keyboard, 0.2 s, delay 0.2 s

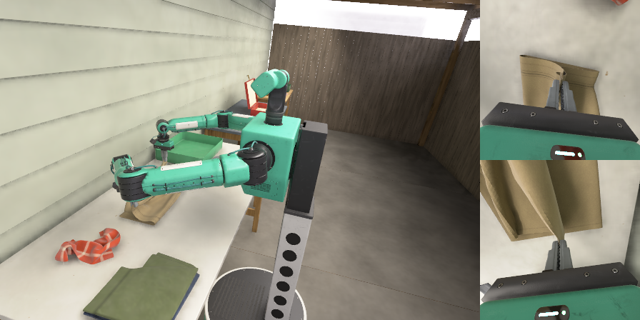R -389 727 1568, 5 100 0, -96 5 26, 2. L -425 770 1130, 22 97 -6, -94 23 27, 5. Base. Camera 845, 4 40 92, 100 -10 0

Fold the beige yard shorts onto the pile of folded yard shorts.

R> d19 r20 s6 j1 x2 L> d12 r12 s2 i1 j3 x3
